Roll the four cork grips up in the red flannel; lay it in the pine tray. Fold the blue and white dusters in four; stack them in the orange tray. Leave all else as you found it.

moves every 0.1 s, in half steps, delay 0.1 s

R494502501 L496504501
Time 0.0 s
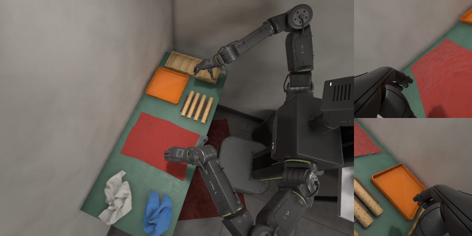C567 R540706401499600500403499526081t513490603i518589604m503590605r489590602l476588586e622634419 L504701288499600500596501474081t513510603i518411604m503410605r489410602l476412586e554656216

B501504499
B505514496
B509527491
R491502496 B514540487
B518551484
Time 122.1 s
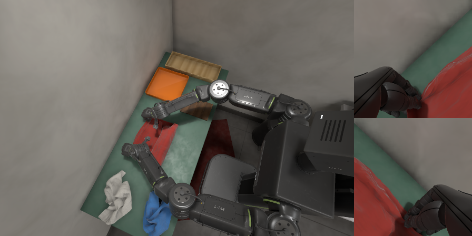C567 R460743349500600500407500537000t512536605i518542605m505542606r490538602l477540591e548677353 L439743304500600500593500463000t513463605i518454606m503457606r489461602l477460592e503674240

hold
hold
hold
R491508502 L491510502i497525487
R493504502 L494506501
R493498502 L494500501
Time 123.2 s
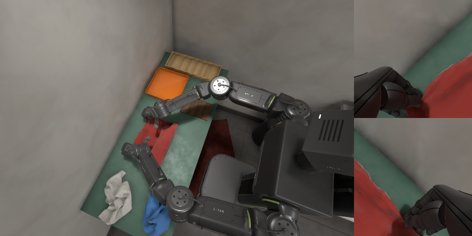C567 R461739349499600500407499537000t512537605i518542605m505543606r490538602l477540591e549674356 L440740303499600500593501463000t513460605i518453607m503455607r489461602l477460592e502671237

R512470493505500514500 L514468493507500514500
R512470493505500514500 L512468493507500514500
R510474494505500512500 L510474492505500512500
R507480496504500509500 L508480494504500509500
R502490499 L503490497
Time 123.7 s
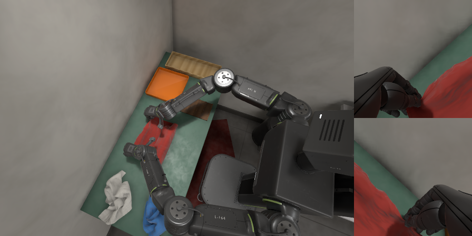C567 R464733348489599504408488537000t512537605i518542605m505543606r490538602l477540591e553670363 L444733302489599504592511463000t513460605i518453607m503455607r489461602l477460592e500664229

hold
hold
R496504501
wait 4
R498500500502500500500 L499500498
R503496497501500502500 L503496497501500502500e500472498
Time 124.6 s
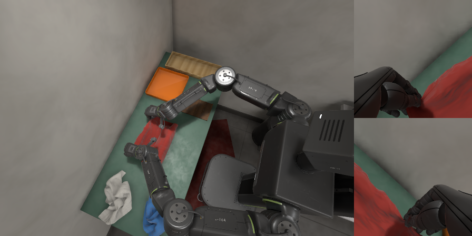C567 R465731347488599505408487537000t512537605i518542605m505543606r490538602l477540591e554669365 L444732301488599505592513463000t513460604i518453607m503455607r489461602l477460592e500663227

R508490494503500505500e525474533 L510488494503500505500
R512486493502500507500e532474539 L514482493502500507500
R515484491504500507500 L516478492502500507500
R516484492504500507500 L516478492502500507500
R516482492504500507500 L516478492504500507500
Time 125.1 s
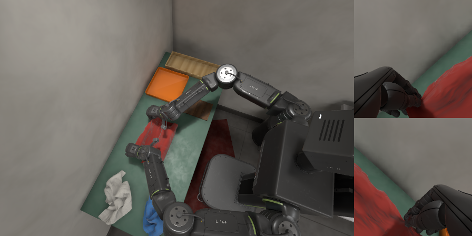C567 R467729346484599506409483537000t512537605i518542605m505543606r490538602l477540591e556667367 L447728300484599506592517463000t513460604i518453607m503455607r489461602l477460592e499660224

R516482492502500507500 L516478492504502507500
R517484490502500507500 L519478490
R519486490502500507500 L521480489502500507500
R521488489502500507500 L524484487502500507500
R523490489503500505500 L528488486502500507500
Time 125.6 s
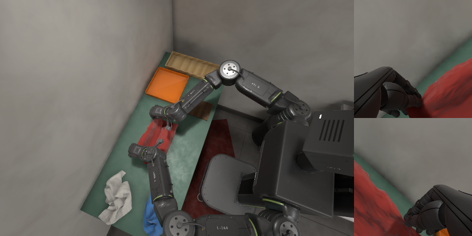C567 R471724345479597509410477536000t512537605i518542605m505543606r490538602l477540591e559665370 L451723299479598508590522464000t513460604i518453607m503455607r489461602l477460592e499657219

R524490487503500505500 L528490486502500507500
R524492487503500505500 L528490486503500505500
R526492488502500507500e536484531 L528488486502500507500e503476486
R526492488502500507500 L528488486502500507500e503478486
R525494490504500507500 L530494487502500507500e503480488
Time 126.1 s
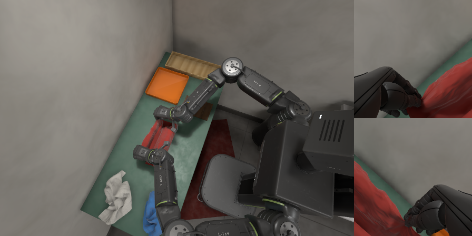C567 R477721342474596510411472536000t512537605i518542606m505543606r490538602l477540591e562664373 L458720296474596510589527464000t513460604i518453607m503455607r489461602l477460592e500655213

R523498489 L528500486503500505500e502486490
R524506487503500505500 L528506486503500505500e502490492
R524510487503500505500 L528510486503500505500e501492494
R523512489503500505500 L528512486503500505500e501494496
R523512489503500505500 L528514486503500505500e500496498
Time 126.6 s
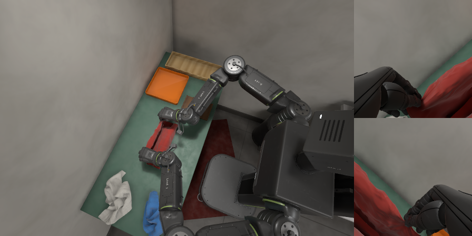C567 R483721340470595512412467535000t512537605i518542606m505543606r490538602l477540591e564664375 L464719294470595512588532465000t513460604i518453607m503455607r489461602l477460592e500655210

R523514489503500505500 L528514486503500505500e500498500
R524514487503500505500 L528514486502500507500e500498502
R521516489503500505500 L526518488
R521518489501500504500 L526520488501500504500
R521522489501500504500 L524526487501500504500t505464476
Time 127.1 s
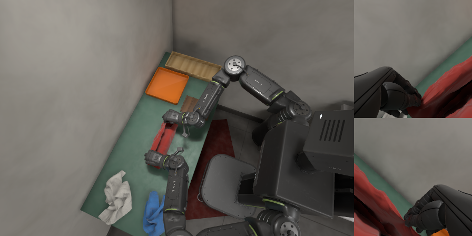C567 R488722338466593514414463535000t512538605i518542606m505543606r490538602l477540591e565666377 L471720291466593514586536465000t514459604i518453607m503455607r489461602l477460592e501657207

R523526489501500504500 L524528487
R523528489 L523532489503500505500
R521528491501500502500 L523532489
R516524492501500502500 L519528490
R512520493 L515522491501500502500
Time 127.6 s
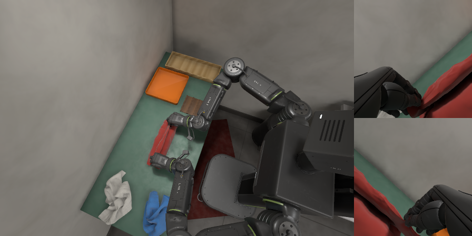C567 R494727336463592515415460534000t512538605i518542606m505543606r490538602l477540591e567670377 L476725289463592514585539466000t514459604i518453607m503455607r489461602l477460592e500661206

hold
L501510496
hold
L496506499
hold
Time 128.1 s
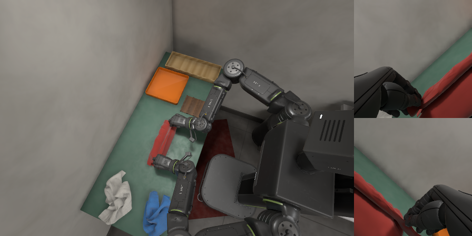C567 R495729335462591515415459534000t512538605i518542606m505543606r490538602l477540591e567672377 L479728288462591515585540466000t514459604i518453607m503455607r489461602l477460592e501663206

hold
R498506500 L498504500
R502506499 L500506498
R505508497 L503508497
R507510496 L505510495500500498500e498492516
R510510494500498498500 L508512494e498490518
R510512494e520488517 L508512494
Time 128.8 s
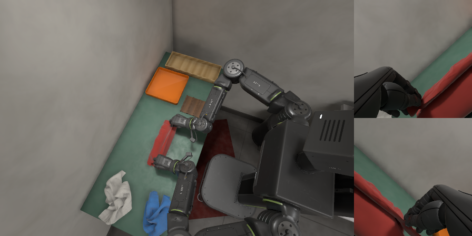C567 R497729335462591515415460534000t512538605i518542606m505543606r490538602l477540591e567672378 L479728288463592515585540466000t514459604i518453607m503455607r489461602l477460592e501663206

R510510494e520488517 L510512494
R510510494500500498500 L509512496
R510512494 L510514494499500498500
R512512495499500498500 L508514494
R510514494499500496500 L508514494499500496500
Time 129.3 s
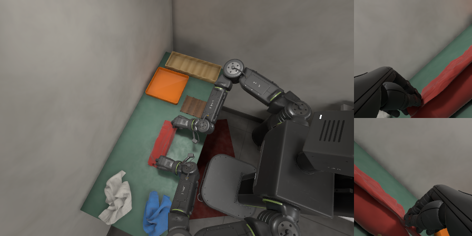C567 R499731333463592515415460534000t512538605i518542606m505543606r490538602l477540591e567672378 L482730287463592515585540466000t514459604i518453607m503455607r489461602l477460592e500664206

R510512494499500496500 L508514494
R509514496499500496500 L510516494499500496500
R509514496499500496500 L508516494
R507512498 L507514496499500498500
R505510497 L505512495499500498500
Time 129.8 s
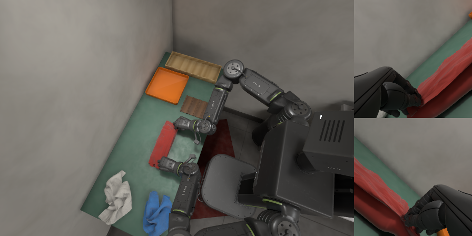C567 R502733332465593514414463534000t512538605i518542606m505543606r490538602l477540591e568673378 L485732286466593514586537466000t514459604i518453607m503455607r489461602l477460592e501665206

hold
R499506498500500498500
R498506500
hold
hold
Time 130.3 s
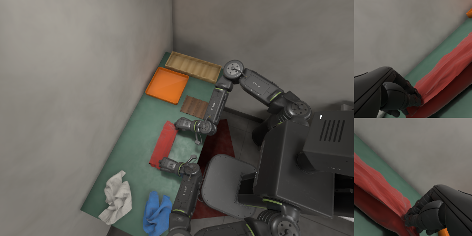C567 R503733332466593514413464534000t512538605i518542606m505543606r490538602l477540591e568674378 L486733285467593513587536465000t514459604i518453607m503455607r489461602l477460592e501665206

L496504499
R500506500499500498500 L499506498500500498500
R502508499 L499510498499500498500
R505512497497500495500 L501512496499500496500
R505512497 L501512496
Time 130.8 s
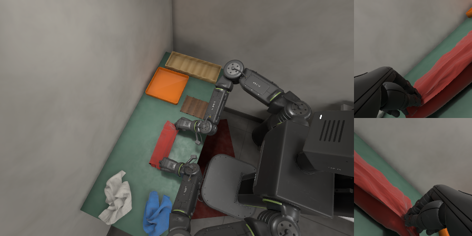C567 R504734332467594513413465534000t512538605i518542606m505543606r490538602l477540591e568674378 L486734285467594513587535465000t514459604i518453607m503455607r489461602l477460592e501665206

R504514499497502495500 L503512497499500496500
R504514499499502496500 L501512496497500495500
R504516499498502493500 L501514496
R504516499 L501516496497498495500
R502518499498500493500 L501518496497498495500
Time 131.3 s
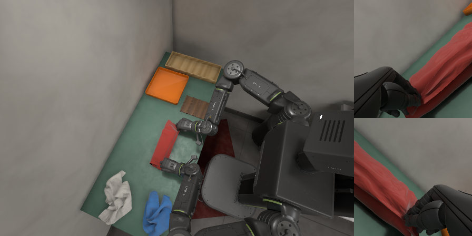C567 R506736331470595512412468535000t512538605i518542606m505543606r490538602l477540591e568674378 L488736284470595512588532465000t514459604i518453607m503455607r489461602l477460592e501666206

R502516499m500486492 L501516496
R500514498499500496500 L500514498499500496500t505468478
Rt507539475 L499510498
Lt505468478
R496506501500500498500
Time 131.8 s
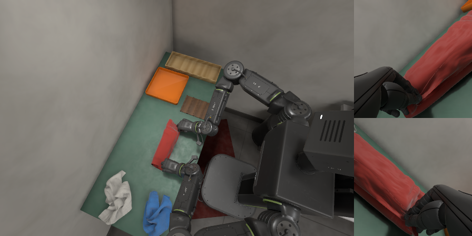C567 R507738330473596511411471536000t512538605i518542606m503542606r490538602l477540591e568675378 L489738284473596511589529465000t513455603i519455606m503456607r489461602l477460592e501667206

hold
hold
hold
Le499504506
L496504501e504534491
R496506501 Le513566474
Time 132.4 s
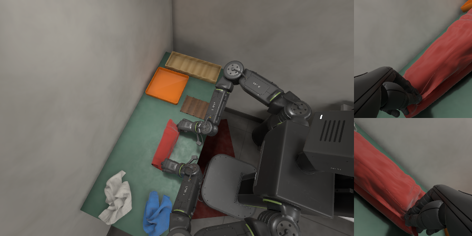C567 R507738331473596511411471536000t512538605i518542606m503542606r490538602l477540591e568675378 L489738284473596511589529465000t513455603i519455606m503456607r489461602l477460592e501667206

Le521586466
L494504499500500500500e527592467
Le531592473
Le536594478
Li496523488e541592485
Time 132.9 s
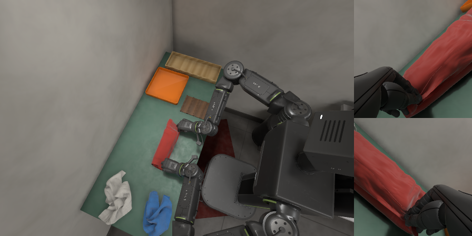C567 R507738331473596511411471536000t512538605i518542606m503542606r490538602l477540591e568675378 L489738284473596511589529465000t513455603i519455606m503456606r489461602l477460592e505683198

Rt505532481i498483491m501491494r499503500l499503501 L495506497t504475484i497518491m501511494r500497501l499498500e532572494
Rt502510494i499498498m501503498r499509501l498510501 L495506495t501497496i499504497m501499497r500493500l498491501e520544503
Rt501487500i500511500m501513499r499517500l499518501 Lt500518501i499490499m501489499r499482500l499482501
Rt501483500i501515500m501515500r500516500l501517500 Lt500523502i499486499m501487499r500483500l501482500
R496504501t501479500i500515499m501513500 Lt499529503i498486500m502486500
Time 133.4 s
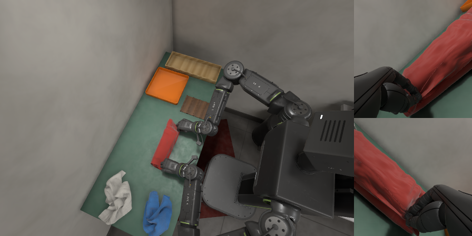C567 R507738331473596511411471536000t511537604i518546605m503547605r489547603l475549593e568675378 L489738284473596511589529465000t513457601i519452606m502453605r489453602l475451593e512696194

Rt500489500i500508500m500506500r501506500l501505499 Lt500515501i499492500m502492500r501495500
Rt500496500i499502500 Lt500505500i499498500m501497500
Li500501500
Lm500501500
R498502500 L496502499m500501500
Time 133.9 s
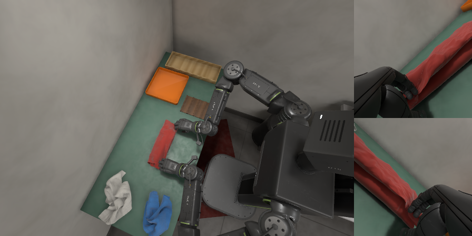C567 R507738331473596511411471536027t513519604i517559605m503559605r490559602l477561592e568675378 L489738284473596511589529465028t513481604i517440605m504440605r490441602l477439592e512696193

hold
L499500498
R498502500 L499502498
R498502500 L499502496e490490514
R502500500500500498500 L498500493498502500500
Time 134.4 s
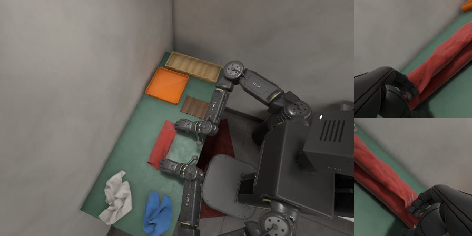C567 R507738331473596511411471536027t513520604i517559605m503559605r490559602l477561592e569675378 L489737283473596511589529465027t513481604i518441605m504441605r490441602l477439592e512695193

R504496501 L498496491499504498500
R508490502499500496500 L499490487497506495500
R510484502498500493500 L500486482496508493500
R514480503496500491500e532464529 L499482477496508491500
R514480503497500489500e531464526 L499480477496510491500
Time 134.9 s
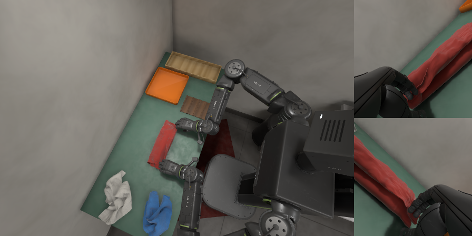C567 R509736331475596510411473536027t513520604i517559605m503559605r490559602l477561592e570674379 L489735281475596510588527462027t513481604i518441605m504441605r490441602l477439592e512692191

R512480503497500489500 L496480474496514491500
R508482502496500491500 L488482472498520493500
R502484500498500493500 L481486469497528495500
R496486499498500493500 L471490466499534496500
R492486498498500493500 L466492463499540498500
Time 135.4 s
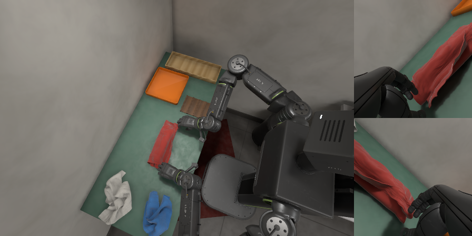C567 R512731332481598507409480536027t513520604i517559605m503559605r490559602l477561592e571669381 L489731276481598510585522451027t513481604i518441605m504441605r490441602l477439592e513686183

R488488497498500493500e516468512 L462492464500542498500
R490488498498500493500e514462512 L462494462500544500500
R490488498498500493500 L462494462500544498500
R490488498498500493500 L462494462500544498500
R488488497e518470513 L462492462500544498500e511472482
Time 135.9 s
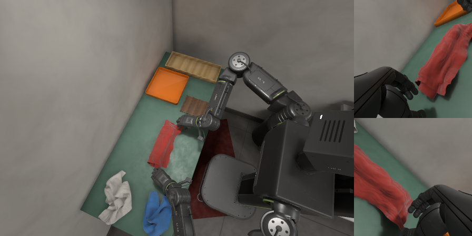C567 R511728332485599506408484537027t513520604i517559605m503559605r490559602l477561592e570664381 L483729269486598514567520428027t513481604i518441605m504441605r490441602l477439592e518678172

R488488497499500494500 L460492463502544500500e512464478
R490488498499500494500 L458492461502544500500
R490486498498500493500 L457492458500544500500
R490488498498500493500 L458492461500542500500
R490490498e518468511 L463494466500540498500
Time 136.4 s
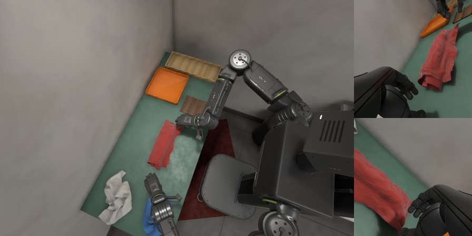C567 R509725331489599505408488537027t513520604i517559605m503559605r490559602l477561592e569659380 L476727261490598518542520412027t513481604i518441605m504441605r490441602l477439592e520671169

R490492498499500496500e518466511 L469494474500534498500
Re517470508 L480498483500524498500
hold
hold
L495504497
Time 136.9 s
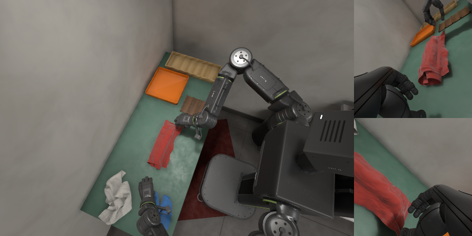C567 R509723331492600504408491537027t513520604i517559605m503559605r490559602l477561592e568655379 L471725257495598520523520405027t513481604i518441605m504441605r490441602l477439592e519672169

hold
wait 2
R489502493499500498500t500499500i500501500m500501500r500501500l500502500
R482502487t500493500i500507500m500507500r500507500l500507500
R470502480499500496500t500488500i500512500m500512500r500511500l500512500
R461502474499500496500t500484500i500516500m500516500r500513500l500515499
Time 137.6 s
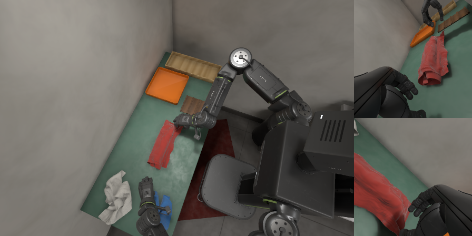C567 R507722330493600503407492537035t513516604i517563605m503564605r490564603l477566592e567655378 L471725257495598519522520405027t513481604i518441605m504441605r490441602l477439592e519672169

R456500471499500496500t500482500i500517500m500517500r500516500l500514497
R452500468497500495500t500482499i500514500m500517500r500519500l500513495
R452500468t500487499i500509500m500513500r500513499l500509495
R452500468497498495500t500493499i500507499r500508499e484488482
R453500466
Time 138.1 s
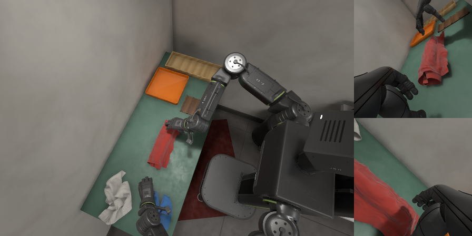C567 R499722324496600502407496537081t513491604i518586605m503588605r489588602l477585587e561656372 L471725257495598519522520405027t513481604i518441605m504441605r490441602l477439592e519672169

R453500466499500496500
R453500466499500496500
R454500468497500495500
R458504471
R461508474499500498500
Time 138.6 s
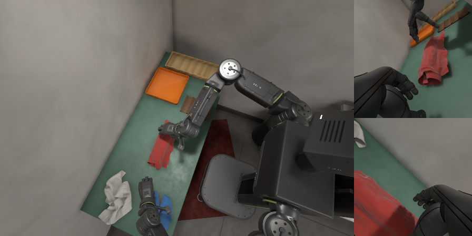C567 R491721317499600500407499537081t513490603i518589604m503590605r489590602l477585587e554656364 L471725257495598519522520405027t513481604i518441605m504441605r490441602l477439592e519672169

R468514478
R472518481
R475522484
R477524486
R480526489
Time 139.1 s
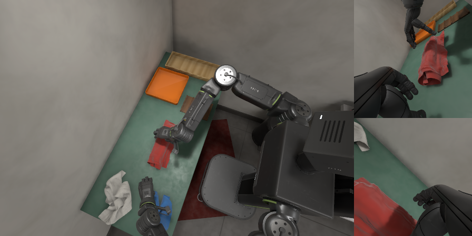C567 R485724312500600500407500537081t513490603i518589604m503590605r489590602l477585587e550658359 L471725257495598519522520405027t513481604i518441605m504441605r490441602l477439592e519672169

R484528490e503500505
R487530493e504498507
R493532496
R494534499
R496534499
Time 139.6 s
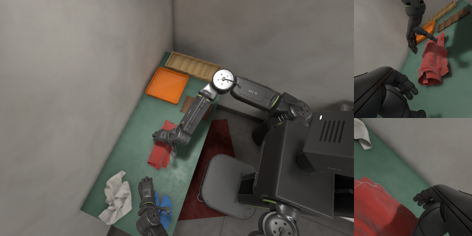C567 R483729311500600500407500537081t513490603i518589604m503590605r489590602l477585587e548661355 L471725257495598519522520405027t513481604i518441605m504441605r490441602l477439592e519672169

R496530499
R496524499
hold
hold
hold
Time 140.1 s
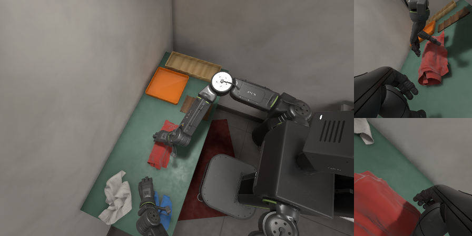C567 R483733311500600500407500537081t513490603i518589604m503590605r489590602l477585587e547664355 L471725257495598519522520405027t513481604i518441605m504441605r490441602l477439592e519672169

R494504499
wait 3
R496508499
R496510499
R496514499
R494516501
R494518501
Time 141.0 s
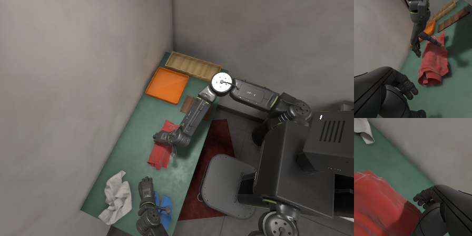C567 R483734311500600500407500537081t513490603i518589604m503590605r489590602l477585587e547665355 L471725257495598519522520405027t513481604i518441605m504441605r490441602l477439592e519672169

R494518499
R496518499
R496518499
R496518499
R496518499
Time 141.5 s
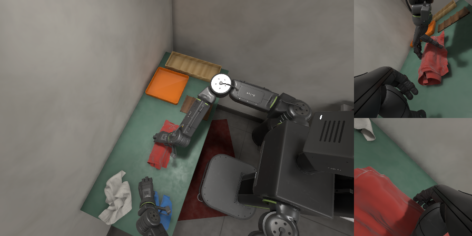C567 R483737311500600500407500537081t513490603i518589604m503590605r489590602l477585587e547667354 L471725257495598519522520405027t513481604i518441605m504441605r490441602l477439592e519672169

R494520499
R494520499
R494520499
R496518499
R496518501
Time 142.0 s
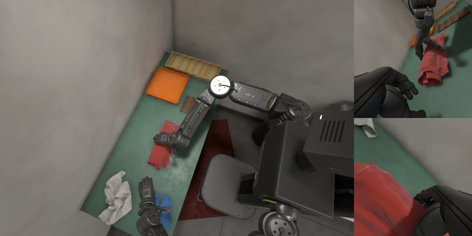C567 R483740311500600500407500537081t513490603i518589604m503590605r489590602l477585587e547669354 L471725257495598519522520405027t513481604i518441605m504441605r490441602l477439592e519672169

R496516501
R494514499
R494512499
hold
R496506499
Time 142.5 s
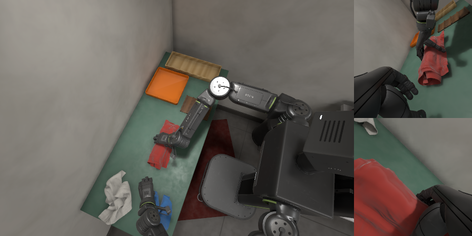C567 R483743311500600500407500537081t513490603i518589604m503590605r489590602l477585587e547670353 L471725257495598519522520405027t513481604i518441605m504441605r490441602l477439592e519672169

hold
hold
hold
Rt500505501i500491501m500494500r500494500l500494503
Rt500511501i500485501m500489500r500489500l500490504
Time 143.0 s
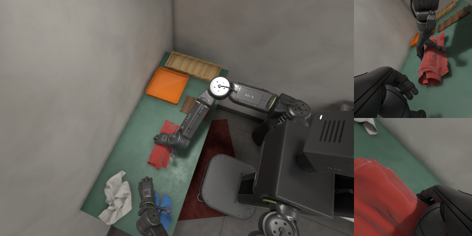C567 R483743311500600500407500537081t513490603i518589604m503589605r489589602l477585587e547670353 L471725257495598519522520405027t513481604i518441605m504441605r490441602l477439592e519672169

Rt500512501i500486501m500488500r500488500l500489504
Rt500511501i500496501m500488500r500488500l500495502
Rt499507501i500496501m501500500r500493500l500498501
Rt499515502i500492501m501499500r500498500
Rt499522502i500488501m501497500r500497500
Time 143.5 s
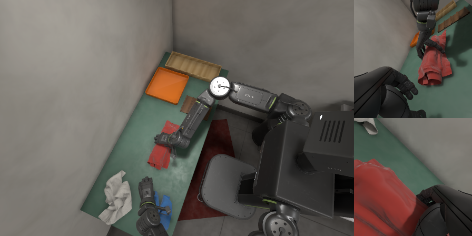C567 R483743311500600500407500537074t514493604i517581605m503579605r489579602l477576591e547670353 L471725257495598519522520405027t513481604i518441605m504441605r490441602l477439592e519672169

Rt499525502i500487501m500496500
hold
hold
hold
hold
